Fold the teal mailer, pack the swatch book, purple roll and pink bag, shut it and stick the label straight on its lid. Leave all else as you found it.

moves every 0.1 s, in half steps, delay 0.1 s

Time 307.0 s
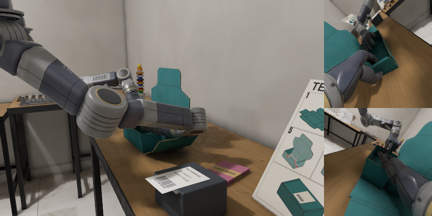C511 R490578478464588530464457583029t556604574i526643597m505654602r482645597l460622586e465527395 L470568526508599488455515588014t515466623i524438625m506437625r490460559l479460554e383535561

R500500500500500500500 L500500500500500500500m500499500r500499507
Lr499499508l501500502
Lm500501500r499499506
Lm500501500r500499503
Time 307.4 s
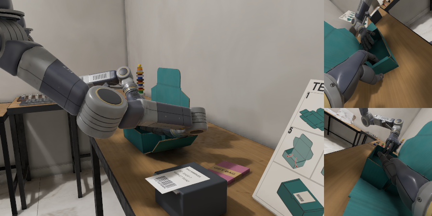C511 R490578479465589530464457583029t556604574i526643597m505654602r482645597l460622586e465527395 L471568526508599491454512588021t514471624i524435625m506434626r490460567l479461559e383535562

hold
Lr500499501
L498518493506502507500r500499500
L499536487514502514500
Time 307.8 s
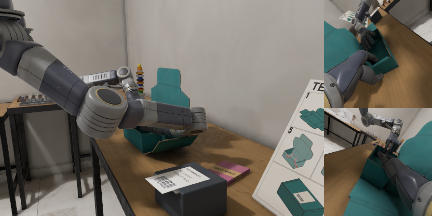C511 R490578478465588530464457583029t556604574i526643597m505654602r482645597l460622586e465527395 L471568526508599491454512588021t514471624i524435625m506435626r490460568l479461560e383535562

L499542487515502516500r500500501
hold
R502502501 Lr499500505
L491536496
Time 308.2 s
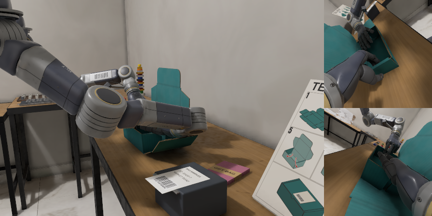C511 R490578478464588531464457583029t556604574i526643597m505654602r482645597l460622586e465527395 L472569525504600498454504589021t514471624i524435625m506435626r491460560l479461560e386533562

L491536496t501498500i500502500m500502500r499499509
R500482500 L491532496t501495500i500505500m500506500r500499507
R503458499498500499500 L491530496t500495500i500505500
R508434490491506490500 L491528495t500495500i500506500m500505500
R513418477481512478500e506450434 Lt500496499i499502499m500502499r500500506
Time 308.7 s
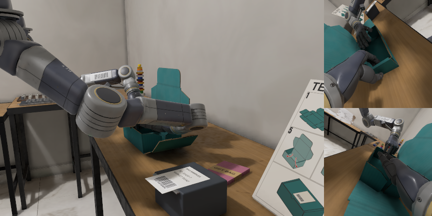C511 R490574478465589530464458583029t556604574i526643597m505654602r482645597l460622586e465526394 L472569525504600498454504589012t515467625i524439626m506440626r490460560l479461560e386533562

R515412465473518470500e507432426 Lt501489496i499506498m500506497r500499504l500500498
R517412461471522470500e506422434 L491528496t501487496i499506498m500507497r500498501
R515426467474518473500e506424451 Lt501487496r499498499l501500497
R511444476479514477500 Lt501486495i499505498m499506497r499499499
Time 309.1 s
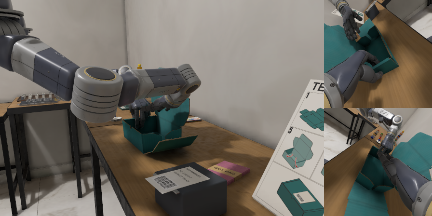C511 R494558472484597518468477592029t556604574i526643597m505654602r482645597l460622586e466512379 L472569525504600498454503589006t515464624i524443625m506443625r491459559l479461558e387533562

R507466488488508487500 Lt502487496i499504499m499505498r500499499l501499498
R501486496 Lt502488496i499503499l500500498
R500496500500500500500 Ll500500498
Lt501489497m500504499l500500498
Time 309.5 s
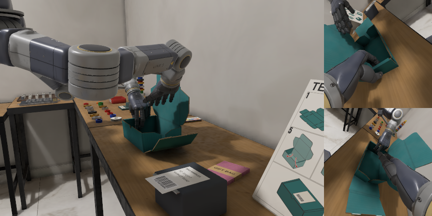C511 R497548467499600506474494596029t556604574i526643597m505654602r482645597l460622586e467504374 L472570525502600499454502589005t515464624i523445624m506444624r490456555l479460555e387533562

R497500501 Ll500499498
Li500502499m500503499l500499498
Rt501499500 Ll500499498
Rt514488507i500494507m500496504r500496504 Lr499500501
Rt523462524i499483516m501485513r501472519l501488510 Ll500499499
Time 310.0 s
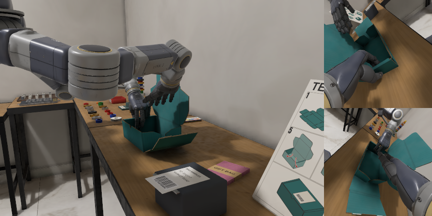C511 R497548467499600507474493596030t557603575i526643598m505653602r482645598l460622586e467504374 L472570525502600499455502589005t514465624i523445624m506444624r490456555l478459552e387532562

Rt509433541i498474521m501470520r505421515l507451518
Rt470414543i498475517m502467517r507404476l516423494
Rt441421526i499485509m501470510r506434449l516436464
Ri499488505r503477457l518473459
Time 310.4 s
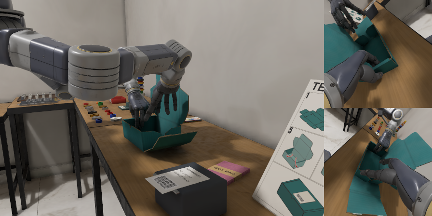C511 R497548467499600507474493596068t568538616i525618619m506624622r487563611l461566602e467504374 L471570525502600499455502589005t514465624i523445624m506444624r489456555l478459551e387532562

Rt476476498m500492501
Rt489492498r500500495
Rt495497499i500499501l501500498
R502498494498502499500t496508501i500489502m500494500l501500499 Lt502490497
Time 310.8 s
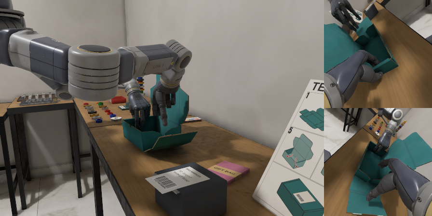C511 R497548467499600507474493596096t517488623i524606624m506607626r490540567l478539561e467504374 L471570525502600499455502589005t514465624i523445624m506444624r489456555l478459551e387532562

R511494472494502498500t499514502i500483502m500487500
R519488450493504497500t500512501 Li500501500
R524486436492506499500t500510500i500490500m500489500e485482471
R526486431490506498500t500508500i500490500m500488500e487472472
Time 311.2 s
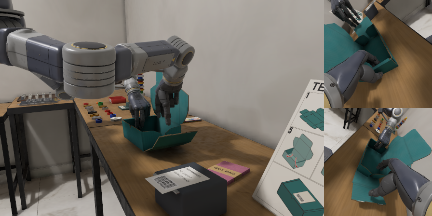C511 R500546459500600503477497597075t515502625i524590626m506595626r490540566l479539560e466502372 L471570525502600499455502589005t515465624i523445624m506445624r489456555l478459551e387532562

R527486429490506498500t500509500m500488500 Lt501491497m500502499
R527484429490506498500t500503500i500497500m500495500
R526484431488506498500t500501500i500498500m500496500
R523486434488506498500t500502500e488476481 Lt501489497m500503499
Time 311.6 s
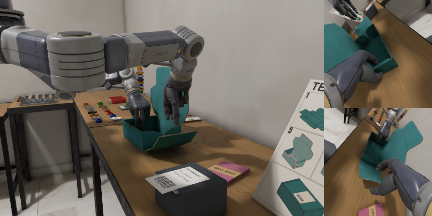C511 R507543443502600496481505598057t515510625i524581626m506583626r490540566l479539560e462498365 L472570525502600499455502589006t515465624i524445624m506444624r489456555l478459551e387532562

R521488444492506499500e492478486 Lt502488497i499502499
R516490457494504500500t500503500
R508494479t500500499i500499499m500498499l500500499
Ri500500499m500499500 Lt502489497
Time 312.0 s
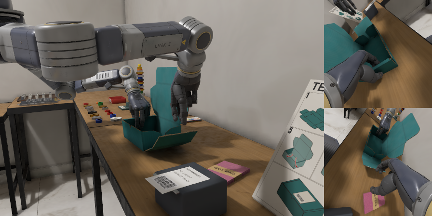C511 R511540432502599490485510598053t515512625i524580626m506581626r490540566l479539560e460494362 L471570525502600499455502589005t515465624i523445624m506444624r489456555l478459551e387532562

Rt500501500
Ri500501500m500501500
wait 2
R499500504
R498498506 Lt501490497
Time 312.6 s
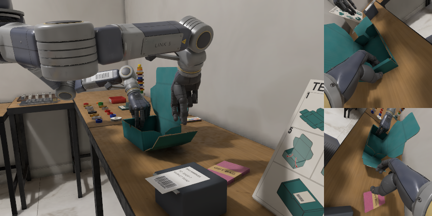C511 R511540431502599490485511598052t515513625i524580625m506580625r490540566l479539559e460494362 L471570525502600499455502589005t515465624i523445624m506444624r489456555l478459551e387532562

hold
hold
R497504501
R498530499506500500500 L493522495
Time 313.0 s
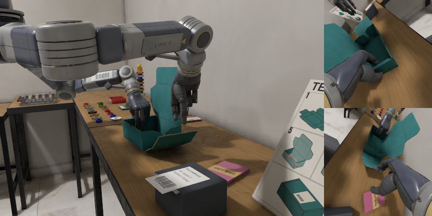C511 R511540432502599490485511598052t515513625i524580625m506581625r490540566l479539559e460493362 L471570525502600499455502589005t514465624i523445624m506445624r489456555l478459551e387532562

R501558496515500501500 L494522493
R502576494520500503500e484562498
R501580496522500504500e480564501 L493522495i500501500
R496564509518498503500e483552504
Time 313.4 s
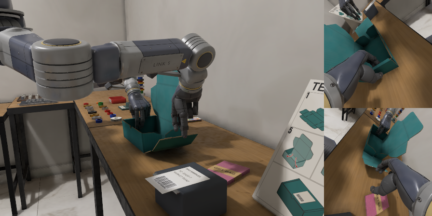C511 R511549432501600497485503599052t515513625i524580625m506581625r490540566l479539559e458503361 L472570524502600499455502589006t514466624i523445624m506445624r489456555l478459551e388532562

R489540524515498501500
R482510540
R477484549503498499500
R476470553498496499500
